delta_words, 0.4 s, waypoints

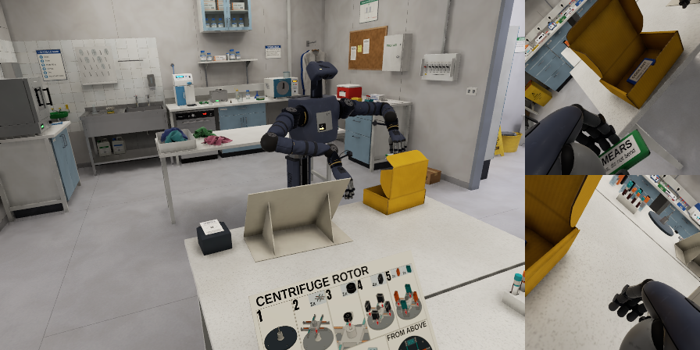R 376 640 1471, 2 100 -3, 38 -3 -92, 62, tips 15 9 124, 21 87 126, 4 87 125, -12 87 122, -27 86 110. L 734 553 1814, 0 100 -3, -8 3 100, 32, tips 16 -25 124, 21 -72 126, 4 -72 125, -13 -72 121, -27 -69 109. Base. Camera 726, -2 34 94, 100 5 0

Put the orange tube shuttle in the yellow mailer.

R left 137 down 21 near 60 cw 3 tipleft 1 close 1t500499500i500498500m500498500r500499500l500502499 L right 0 close 15t500490498i500505499m499504499r500501500l500499500 B500500500
